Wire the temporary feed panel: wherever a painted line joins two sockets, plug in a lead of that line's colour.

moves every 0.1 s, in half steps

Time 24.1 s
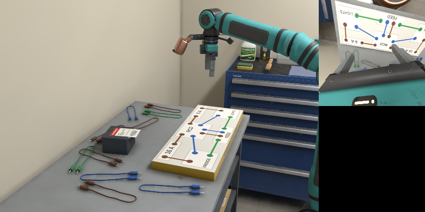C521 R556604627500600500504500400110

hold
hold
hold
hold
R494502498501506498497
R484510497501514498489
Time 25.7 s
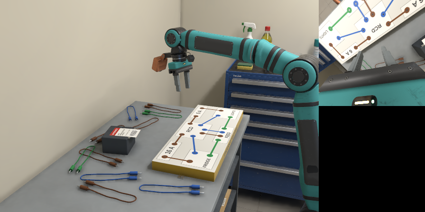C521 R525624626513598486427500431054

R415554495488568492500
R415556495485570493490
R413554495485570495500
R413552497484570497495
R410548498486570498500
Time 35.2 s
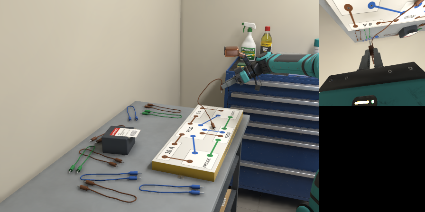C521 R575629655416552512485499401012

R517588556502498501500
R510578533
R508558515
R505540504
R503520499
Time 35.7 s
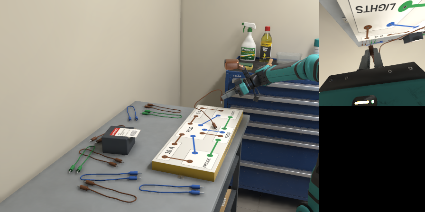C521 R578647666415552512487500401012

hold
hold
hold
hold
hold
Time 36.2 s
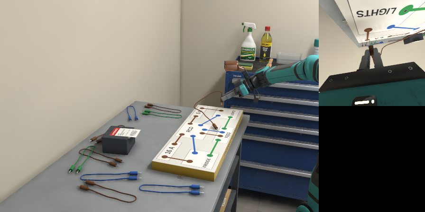C521 R578649666415552512487500401012

hold
hold
hold
hold
hold
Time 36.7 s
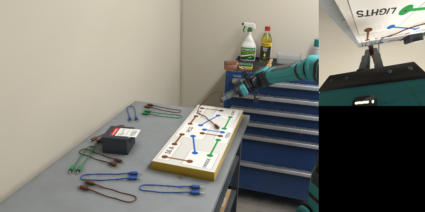C521 R578649666415552512487500401012

hold
hold
hold
hold
hold
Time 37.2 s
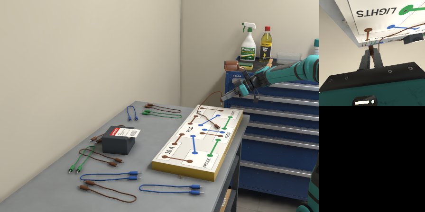C521 R578649666415552512487500401012

hold
hold
R501506496
R501518496
R501528496499500502500
R501534496
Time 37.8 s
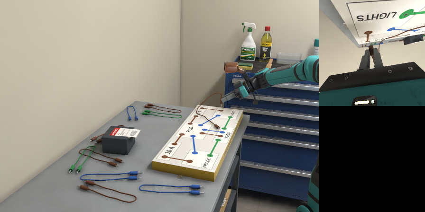C521 R578651665415551512487500401012

R503530497
R503524497
R503516497
R501510498
R501504498
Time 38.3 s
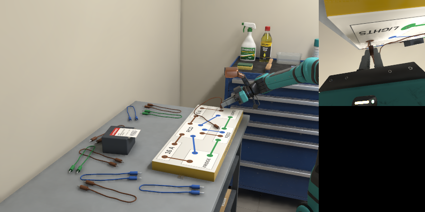C521 R578657665415551512486500401012

hold
hold
hold
hold
R503504499
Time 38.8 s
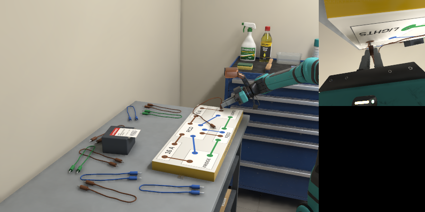C521 R578657665415551512486500401012

R503510499
R501518498
R501524498
R501524498
R501524498
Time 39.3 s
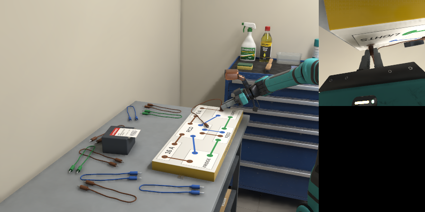C521 R578660665414550512487500401012

hold
R501516498
hold
hold
hold
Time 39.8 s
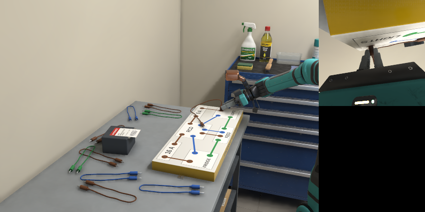C521 R578660665414549512486500401012

hold
hold
hold
R501504498
R501496498499500496515
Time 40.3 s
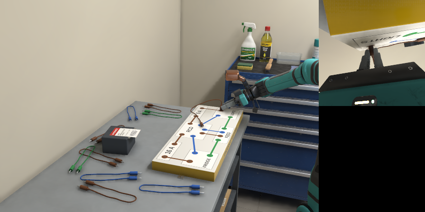C521 R578660665414549512486500401012

R501492498
hold
hold
hold
hold
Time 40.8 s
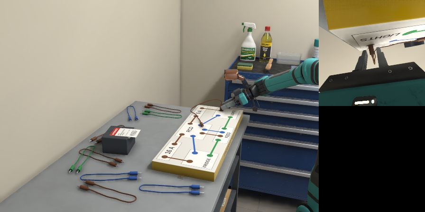C521 R578660665415551512486500401027

R509492499
R516486497
R525474494499502497500
R533464490500504494500
R531452483498512487500
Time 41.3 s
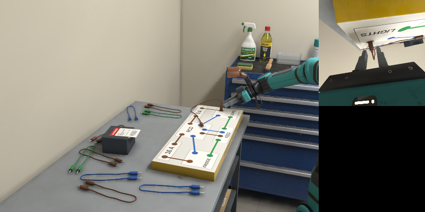C521 R582655664416553513485500401027

R522444478495520477500
R503438472490532465500
R488440467487540456500
R475444460484544453500
R468454456481546454500
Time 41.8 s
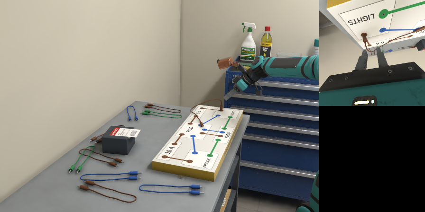C521 R581645658436573524464499407027

R463468452477548455500
R459478446474548456500
R454486441470548457500
R452492440467548460500
R451494438462548460500
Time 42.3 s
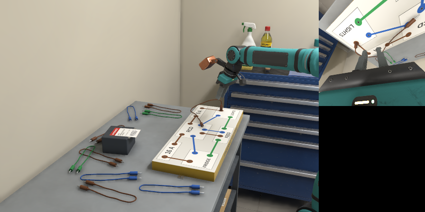C521 R572640647473593523434499425027

R451496438459548464500
R449496437456548467500
R449496437453548470500
R449498437450548473500
R449500437449548477500
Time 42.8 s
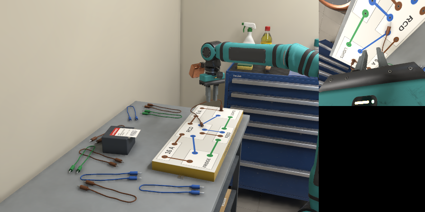C521 R560640632503600493410500457027

R449504437447548481500
R450510440448546485500
R454520447451542490500
R462528456458536495500
R473536468467526498500
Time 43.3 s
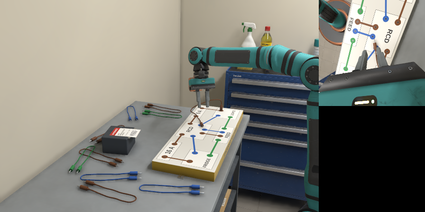C521 R550643622506592461401500486027

R484540478479516499500
R494536487489508501500
R497524495
R501512498
hold
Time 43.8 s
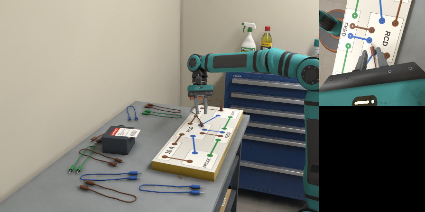C521 R548650619503588452400500493027

R503500499500500500500
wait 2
R503508497
R503522497
R504538495
R503548497
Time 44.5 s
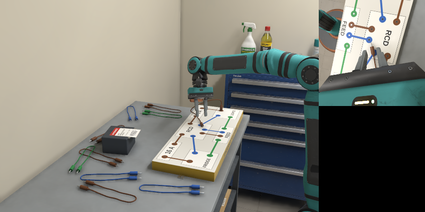C521 R548654619503587452400500493027

R505550497
R503542497
R503530499
R503516499
R503506499
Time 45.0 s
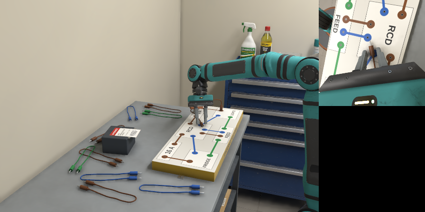C521 R548663619503587452400500493027

hold
hold
R501498498500500500473
hold
hold
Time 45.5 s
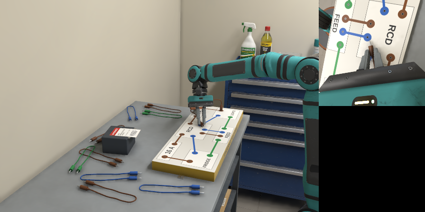C521 R548663619503587452400500493013

hold
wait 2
R502490501
R503480505502502501500
R505460516508504501500
R509440530516508501500
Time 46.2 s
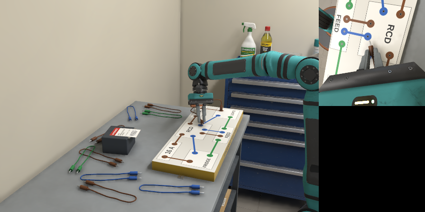C521 R548659621503589454400500494013

R511414550530514499500
R514396568544520500500
R516388585556526497500
R520390599563528495500
R523408615568530493500
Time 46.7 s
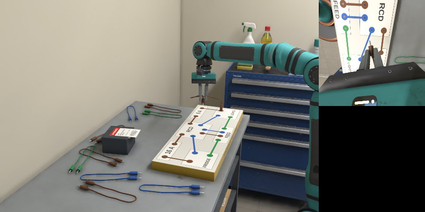C521 R551638638499599487401500511013

R525428628569532489500
R527452642568532484500
R528468652567532482500
R529480657568530478500
R529484655567530476500
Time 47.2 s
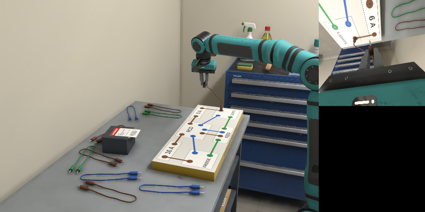C521 R556630666511595530405500532013

R523494630566530471500
R515508595565530469500
R500528538561530467500
R489548488557530466500
R482564452548526469500
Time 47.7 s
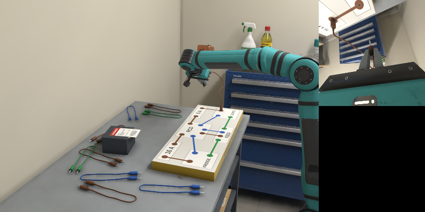C521 R558634682543563565417500555013

R479574443538520474500
R486568453523512482500
R493558470512508489500
R501540485
R502528494
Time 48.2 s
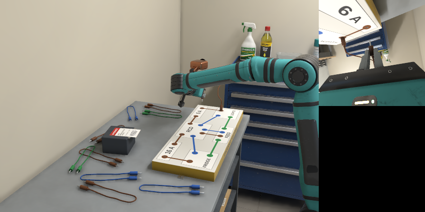C521 R555647675554548569421500562013

hold
hold
R501500498
hold
hold
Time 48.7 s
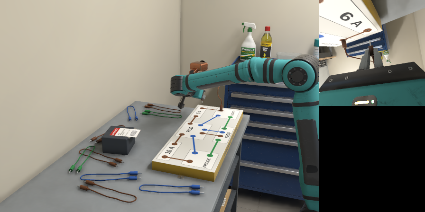C521 R555649675554548569421500562013

R503506499
R503516499
R503528499
R503532499501500503500
R503530499
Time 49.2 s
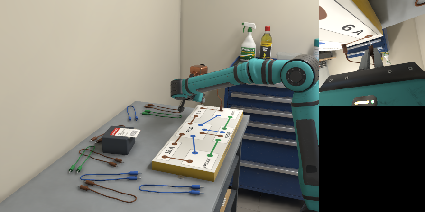C521 R555654675554548569421500562013

R503524499
R503522499500500500500
R501520498
R501522498
R501526498
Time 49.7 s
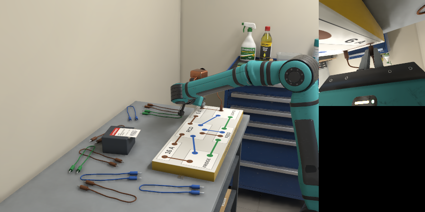C521 R555659675554548569421499562013

R501526498
R501526498
R503520499
hold
hold
R503522499
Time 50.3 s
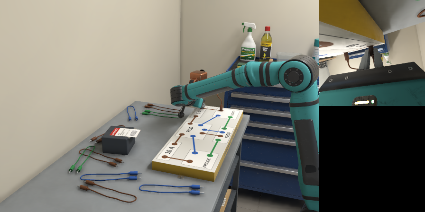C521 R555660675554546570421499562013

R503524499
hold
hold
hold
R503510499
R503496499492500504514
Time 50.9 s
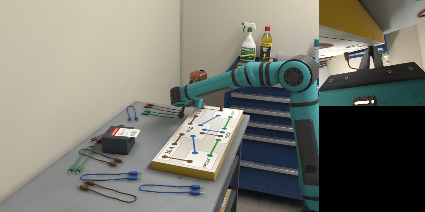C521 R555660675554546570421499562013

R503494499
hold
R503492497
hold
hold
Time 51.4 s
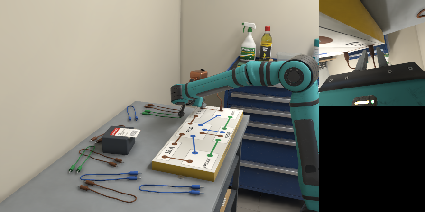C521 R555660675554549569421500562027

hold
R498492493
R494484487
R486470479499502502500
R479454474497504503500
R472432476491512510500
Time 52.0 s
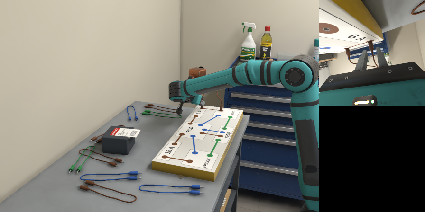C521 R552655671554550568422500563027

R468410481482522517500
R471388493474532527500
R472376503468540534500
R470370513468544540500
R464374520469546544500
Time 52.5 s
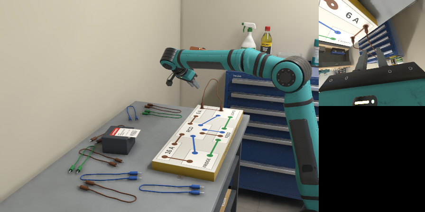C521 R545631672554574540441499581027

R452394531472548548500
R438422541474548548500
R422466552478548549500
R411506561481548551500
R407542564485548554500
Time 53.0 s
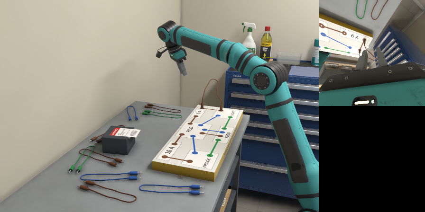C521 R529620682531595509474499596027

R407566564488548555500
R410578563493548554500
R410584563498548556500
R408586563503550556500
R410586563507550557500
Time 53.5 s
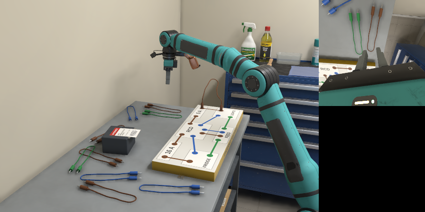C521 R509638695492600501510499600027

R410580563509550556500
R409574565514548555500
R415566561515542549500
R426560552514536540500
R448554538512526527500
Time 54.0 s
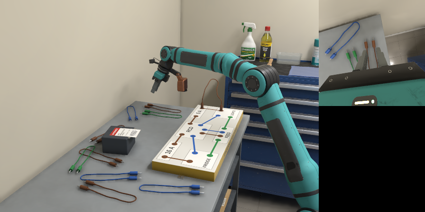C521 R490653708460590517540501592027

R467548525509518518500
R484538511
R495528503
hold
hold
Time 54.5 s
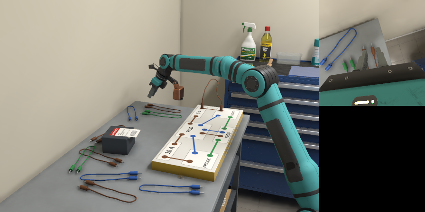C521 R487660711456587522545500589027

hold
R503498499
hold
R503500499
R503508499
R501520498500498500497
R501538498
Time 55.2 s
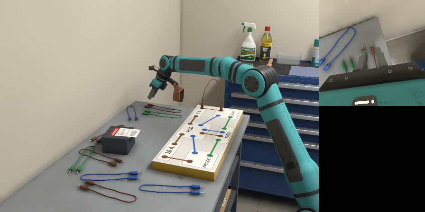C521 R487662711456587522545500589027

R501550498
R501550498
R503542499
R503526499
R503516499
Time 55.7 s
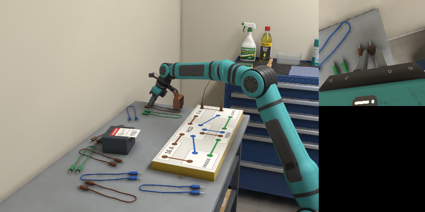C521 R487672711456587522545500590024

hold
hold
hold
R501496496502500501477
hold
hold
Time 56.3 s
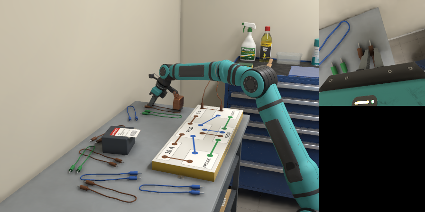C521 R487673710456587522545500590013

R503496499
hold
hold
R501478498
R498456499501498498500
R490418499504494495500
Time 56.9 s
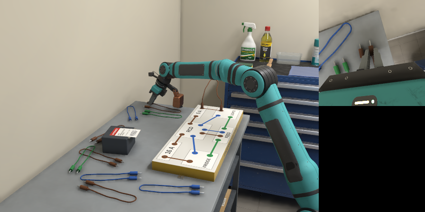C521 R487669711457587522544499590012

R478386497508490490500
R461356496516486489500
R447336495523482487500
R438324497532478492500
R432318497539474496500
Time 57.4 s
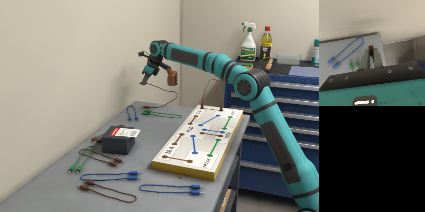C521 R476638710461587530531482593012

R430316494546470502500
R432314490550468508500
R437318486551466510500
R449322481553464511500
R466340476551462510500
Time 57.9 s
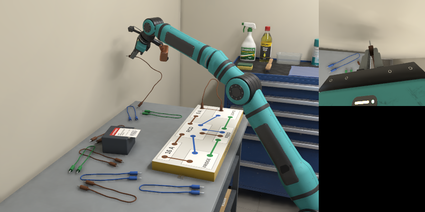C521 R463599708448571547510450586012

R480360472547462511500
R493382468541462509500
R504400461536464505500
R514404452532466504500
R522402440527466500500
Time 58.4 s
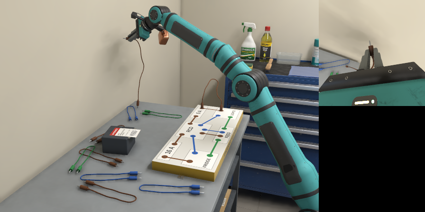C521 R462576700431554548492428569012

R529398425521466499500
R536406415516468495500
R542428402507468492500
R550452392500468487500
R556480379496466480500
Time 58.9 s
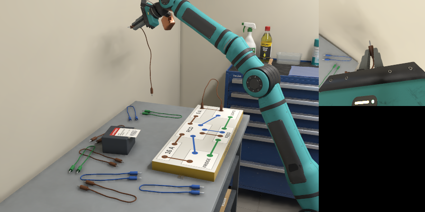C521 R470560681424555535472424559012

R562498367494466475500
R572506351493464470500
R581508337494462467500
R590510327497460463500
R594512322502460463500
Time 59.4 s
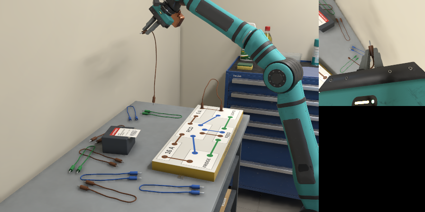C521 R486562648432572513441436549012

R599512318505458464500
R604512317510456463500
R608510318514454465500
R611512322518452466500
R612512326521450469500
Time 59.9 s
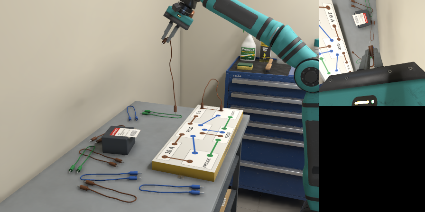C521 R509565609450587501415451518012

R612510332526448473500
R610510344528448478500
R608510356531448483500
R604510376532446487500
R598510393533444490500
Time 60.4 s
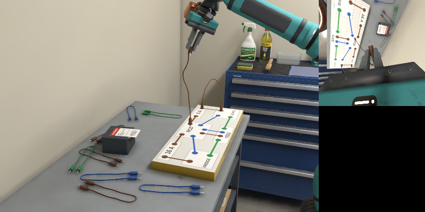C521 R530568581462592504410463478012

R589518413533444494500
R582530430534444500500
R572552460534444505500
R561572493535444509500
R547588536535446514500
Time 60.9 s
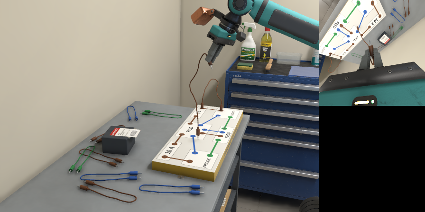C521 R546576568458590511429475434012

R535596573534446518500
R523594598531450521500
R514590612529452522500
R507584620526456523500
R503582625524458525500
